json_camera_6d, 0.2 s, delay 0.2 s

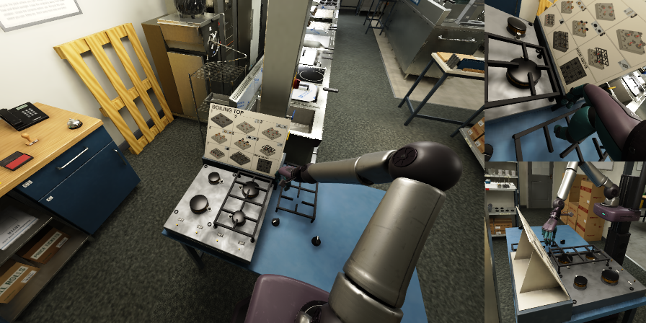R 194 110 908, 0 67 75, -43 -67 60, 44, tips 15 17 124, 24 76 125, 6 76 125, -10 40 66, -22 39 59. Base. Camera 886, 0 -66 -75
{"arm": {"position": [0.194, 0.110, 0.908], "rotation": [-0.903, 0.322, -0.284, -0.429, -0.672, 0.603], "gripper": 0.044, "thumb": [0.015, 0.017, 0.124], "index": [0.024, 0.076, 0.125], "middle": [0.006, 0.076, 0.125], "ring": [-0.010, 0.040, 0.066], "little": [-0.022, 0.039, 0.059]}, "base": [0.000, 0.000, 0.000]}

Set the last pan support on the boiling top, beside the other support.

{"arm": {"position": [0.293, 0.102, 0.950], "rotation": [-0.900, 0.329, -0.287, -0.437, -0.674, 0.596], "gripper": 0.044, "thumb": [0.015, 0.017, 0.124], "index": [0.024, 0.077, 0.125], "middle": [0.007, 0.077, 0.125], "ring": [-0.010, 0.040, 0.066], "little": [-0.022, 0.039, 0.059]}, "base": [0.000, 0.000, 0.000]}
